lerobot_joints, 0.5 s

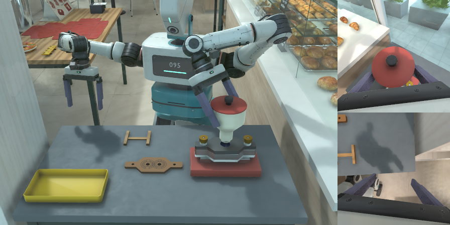R joints 146 80 -121 127 -73 98 -138, 343 -340 94, 14 1 -99, 8 -100 0, 128. L joints 144 31 -119 108 -81 103 -61, 458 276 209, 32 55 -77, 87 -50 0, 112. Torso joints 192. Base. Camera 1384 386 788, -81 -27 -52, -31 95 -3
{"right_j1.pos": 145.9, "right_j2.pos": 79.9, "right_j3.pos": -120.7, "right_j4.pos": 127.1, "right_j5.pos": -73.3, "right_j6.pos": 98.3, "right_j7.pos": -138.1, "right_grip.pos": 100, "left_j1.pos": 144.4, "left_j2.pos": 31.3, "left_j3.pos": -119.3, "left_j4.pos": 107.7, "left_j5.pos": -80.6, "left_j6.pos": 103.0, "left_j7.pos": -60.7, "left_grip.pos": 87, "t1.pos": 192.3, "forward.pos": 0.0, "left.pos": 0.0, "turn_left.pos": 0.0}

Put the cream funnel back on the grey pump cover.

{"right_j1.pos": 145.9, "right_j2.pos": 79.9, "right_j3.pos": -120.7, "right_j4.pos": 127.1, "right_j5.pos": -73.3, "right_j6.pos": 98.3, "right_j7.pos": -138.1, "right_grip.pos": 100, "left_j1.pos": 143.7, "left_j2.pos": 31.3, "left_j3.pos": -119.5, "left_j4.pos": 108.4, "left_j5.pos": -81.0, "left_j6.pos": 102.6, "left_j7.pos": -59.7, "left_grip.pos": 83, "t1.pos": 192.4, "forward.pos": -0.1, "left.pos": -0.1, "turn_left.pos": 0.0}
